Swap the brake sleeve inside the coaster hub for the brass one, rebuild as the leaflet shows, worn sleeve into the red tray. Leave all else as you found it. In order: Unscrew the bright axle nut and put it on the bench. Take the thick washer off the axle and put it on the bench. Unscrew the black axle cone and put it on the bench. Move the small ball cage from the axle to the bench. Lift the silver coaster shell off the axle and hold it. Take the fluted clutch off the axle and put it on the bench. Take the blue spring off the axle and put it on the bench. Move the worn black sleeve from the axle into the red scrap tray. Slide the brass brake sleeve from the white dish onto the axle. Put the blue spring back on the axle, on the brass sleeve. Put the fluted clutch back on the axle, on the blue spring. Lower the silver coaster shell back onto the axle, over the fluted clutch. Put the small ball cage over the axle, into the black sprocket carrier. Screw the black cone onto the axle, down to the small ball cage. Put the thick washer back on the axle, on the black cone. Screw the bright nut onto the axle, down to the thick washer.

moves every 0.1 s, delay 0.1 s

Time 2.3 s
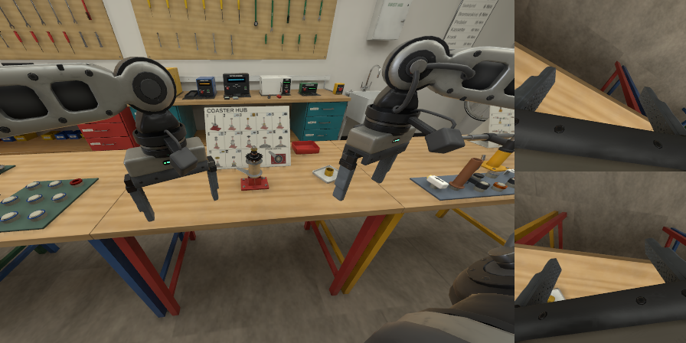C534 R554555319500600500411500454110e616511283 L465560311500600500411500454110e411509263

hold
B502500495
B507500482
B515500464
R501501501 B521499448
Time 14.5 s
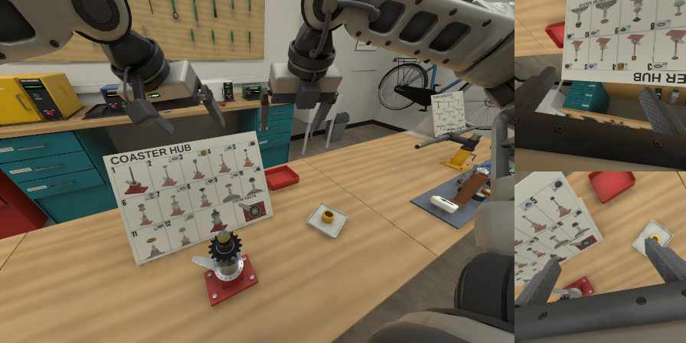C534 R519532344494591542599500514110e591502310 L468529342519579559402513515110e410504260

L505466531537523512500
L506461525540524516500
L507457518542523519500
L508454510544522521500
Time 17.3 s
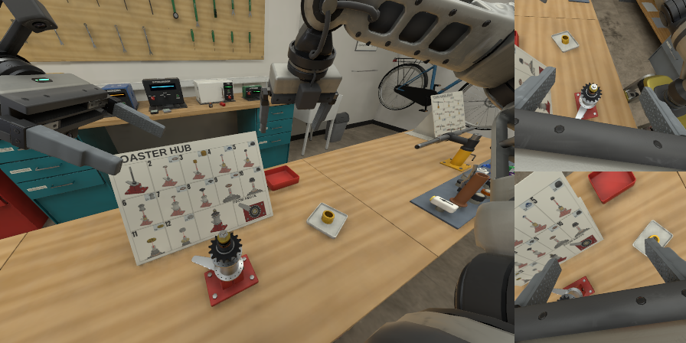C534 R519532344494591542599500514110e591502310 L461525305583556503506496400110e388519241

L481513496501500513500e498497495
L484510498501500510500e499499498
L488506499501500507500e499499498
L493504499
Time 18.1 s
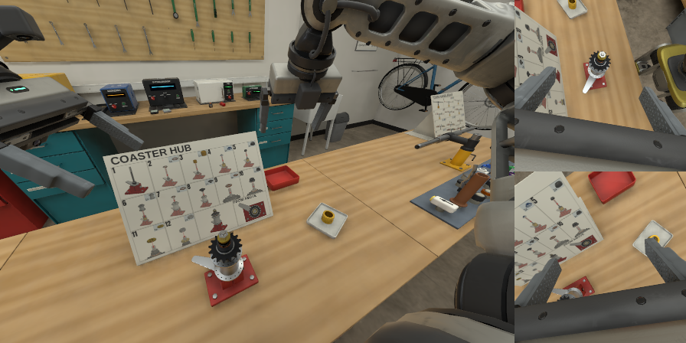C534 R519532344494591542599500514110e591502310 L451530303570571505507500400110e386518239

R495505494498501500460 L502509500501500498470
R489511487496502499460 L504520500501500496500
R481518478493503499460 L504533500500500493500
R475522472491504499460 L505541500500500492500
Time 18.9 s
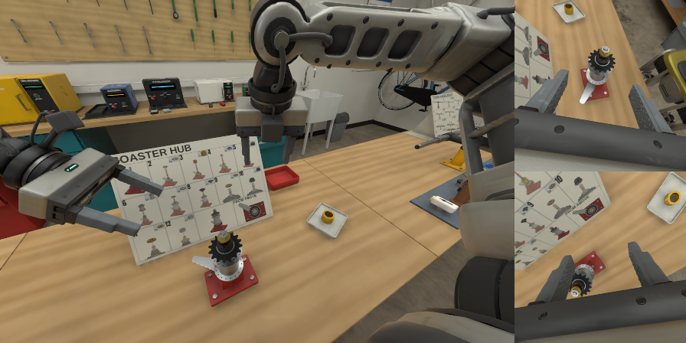C534 R505546327499597525600500505069e579498315 L456556302582557506507500400080e383535234

R472526467489505500500 L511546500500501490500
R472525467489505500500 L515545500501500489500
R472524468490504501500 L520542500501499490500
R474523470491504501500 L522537501501499492500
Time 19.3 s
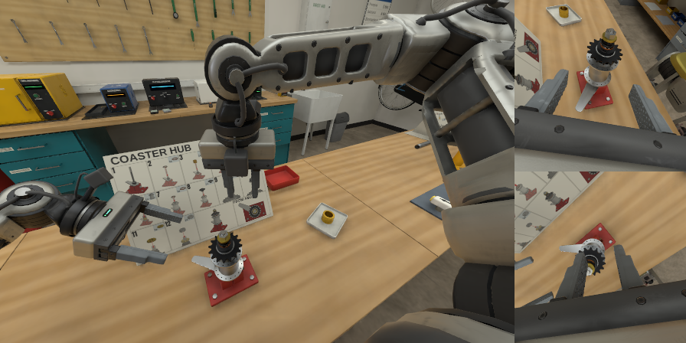C534 R493557313501599510600500498036e565496319 L461575302590544505506500400080e384548233

R480518476492504501500 L520528502500500495500
R486513484494502501500 L515519501500500496500
R492506492497501501500 L508509500
L503503500
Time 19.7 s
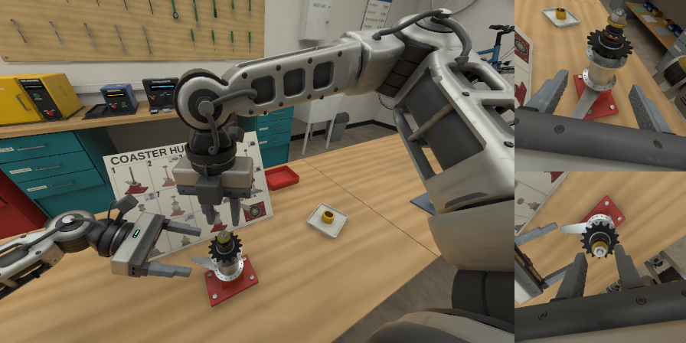C534 R485564304500600500600500494036e555498322 L469586303593537506506500400080e388558234

R500500500
L500500500
hold
hold
R500502499500508500490
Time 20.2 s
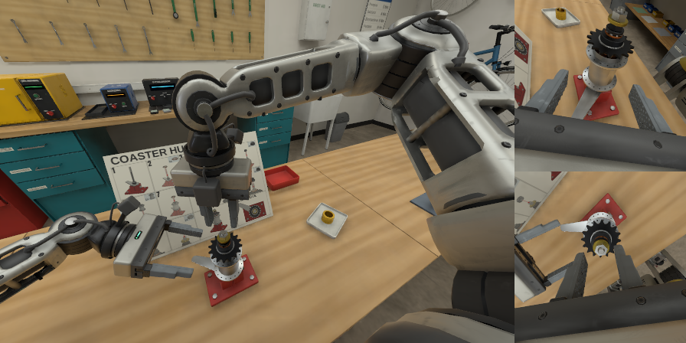C534 R485564304500600500600500493036e554499322 L469586303593537506506500400080e388559234

R500504498500518499500e497494497
R500507498500528499500e496492496
R500508498500533500494
R500509498500527501500
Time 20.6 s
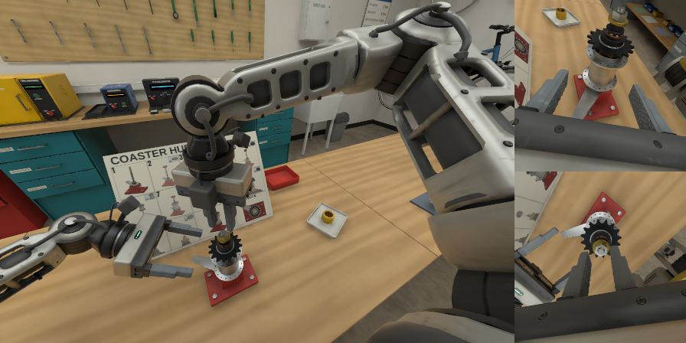C534 R485565303501600500595499470026e553497321 L469586303593537506506500400080e388559234

R500508498500518500500
R500509498500509500500
R500510499500503500500
R500510500
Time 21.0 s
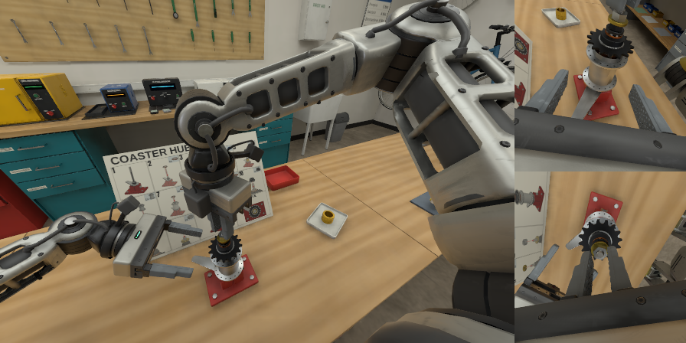C534 R485569302500600500582500443020e552496321 L469586303593537506506500400080e388559234

R500508500
R500505500
hold
hold
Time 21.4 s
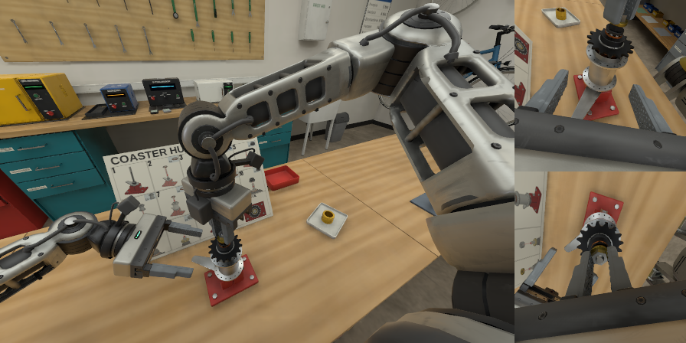C534 R485572302500600500582500443020e551497321 L469586303593537506506500400080e388559234

R500501500
R500499500500500500480
hold
R500499500
hold
R500499500500496500500
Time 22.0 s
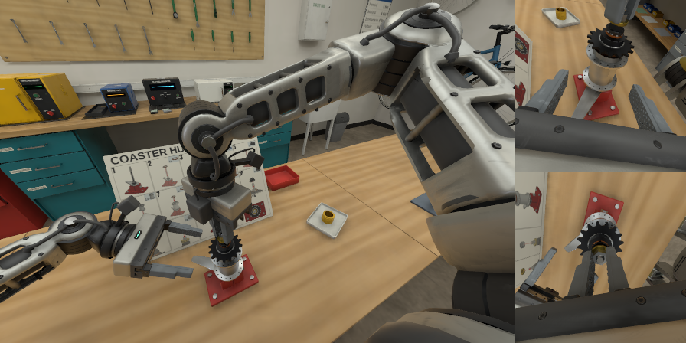C534 R485572302500600500582500443016e552497321 L469586303593537506506500400080e388559234

R500499500500476500500
R500499500500454500500
R500499500500442500500
R500499500500440500500e501511505
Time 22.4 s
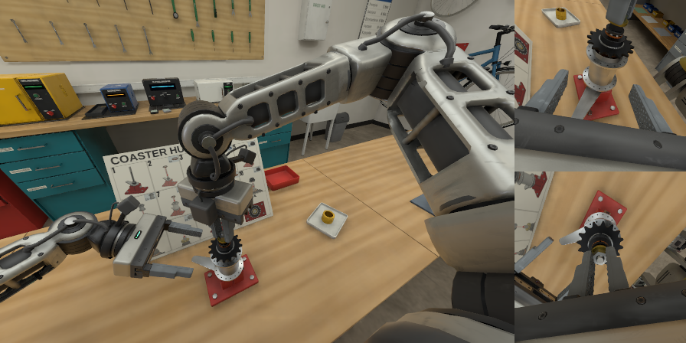C534 R485572302500600500596500474016e552500322 L469586303593537506506500400080e388559234

R500499500500440500500
R500499500500440500500
R500499500500440500500e501510504
R500499500500441500500
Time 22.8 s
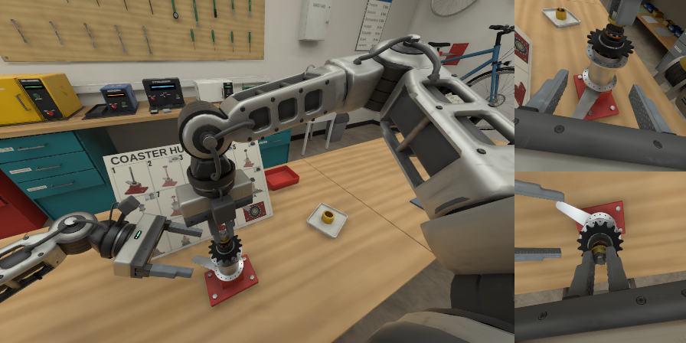C534 R485572302500600500575500566016e552506325 L469586303593537506506500400080e388559234

R500499500500441500500
R501499500500440500500e499508502
R501499500500440500500
R501499500500440500500
